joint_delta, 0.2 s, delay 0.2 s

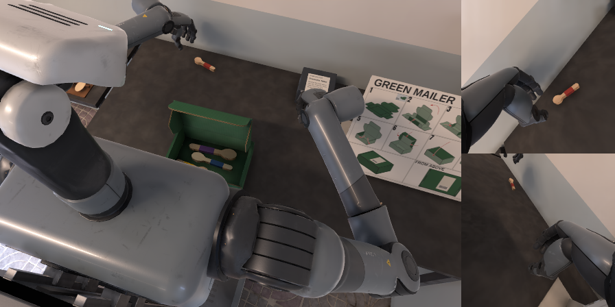R joints 8 52 -19 120 46 -65 11, 535 -239 916, 0 0 -100, 88 47 0, 30, tips 16 23 124, 26 70 125, 6 70 125, -15 70 121. L joints 52 44 -52 68 60 -47 12, 740 231 894, 1 0 -100, -94 35 -1, 32, tips 17 -22 124, 26 -71 125, 6 -71 124, -15 -71 121. Torso joints 689. Base. Camera -29 -185 1659, 45 14 -88, 31 -95 0

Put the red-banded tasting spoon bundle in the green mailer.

R500500499501499499501501t501499500i500500500m500500500r500500500 L527360459349428558550509t500505500i501496500m500495500r499495500 B500500499
